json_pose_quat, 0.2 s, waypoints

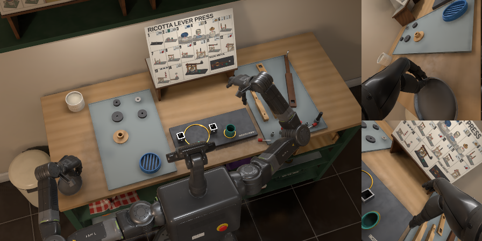R 486 -357 182, 0 0 -100, 97 26 0, 96, tips 15 -12 123, 21 106 124, 4 106 125, -13 107 122, -28 104 102. L 418 434 43, 0 0 -100, -64 77 0, 0, tips 15 -41 124, 23 -52 125, 6 -51 125, -10 -40 60, -21 -39 54. Base. Camera -415 263 1708, 48 -18 -86, -34 -94 1
{"right": {"position": [0.486, -0.357, 0.182], "rotation": [0.002, -0.610, -0.792, -0.001], "gripper": 0.096, "thumb": [0.015, -0.012, 0.123], "index": [0.021, 0.106, 0.124], "middle": [0.004, 0.106, 0.125], "ring": [-0.013, 0.107, 0.122], "little": [-0.028, 0.104, 0.102]}, "left": {"position": [0.418, 0.434, 0.043], "rotation": [0.001, -0.340, 0.940, 0.002], "gripper": 0.000, "thumb": [0.015, -0.041, 0.124], "index": [0.023, -0.052, 0.125], "middle": [0.006, -0.051, 0.125], "ring": [-0.010, -0.040, 0.060], "little": [-0.021, -0.039, 0.054]}, "base": [0.000, 0.000, 0.000]}

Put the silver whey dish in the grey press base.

{"right": {"position": [0.487, -0.358, 0.181], "rotation": [-0.003, -0.609, -0.793, -0.002]}, "left": {"position": [0.456, 0.406, 0.121], "rotation": [0.002, -0.338, 0.941, 0.001], "thumb": [0.021, -0.081, 0.100], "index": [0.018, -0.031, 0.114], "middle": [0.004, -0.030, 0.112], "ring": [-0.010, -0.041, 0.057], "little": [-0.021, -0.040, 0.052]}}
